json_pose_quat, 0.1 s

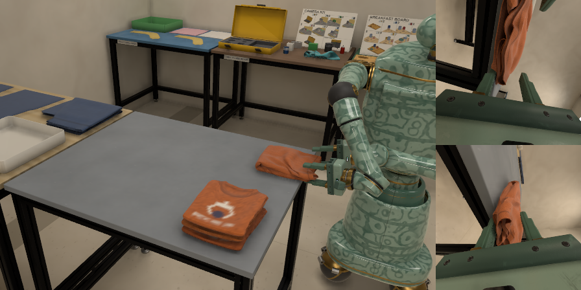R 542 -304 22, -14 -97 -19, 0 -19 98, 47. L 419 -303 25, 14 -97 -19, 1 -19 98, 46. Base. Camera 1683 -126 686, -81 -36 -45, -42 91 3
{"right": {"position": [0.542, -0.304, 0.022], "rotation": [0.634, 0.770, -0.042, -0.054], "gripper": 0.047}, "left": {"position": [0.419, -0.303, 0.025], "rotation": [0.634, 0.770, 0.046, 0.051], "gripper": 0.046}, "base": [0.000, 0.000, 0.000]}

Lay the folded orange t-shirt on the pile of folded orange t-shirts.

{"right": {"gripper": 0.040}, "left": {"position": [0.418, -0.303, 0.025], "gripper": 0.039}}
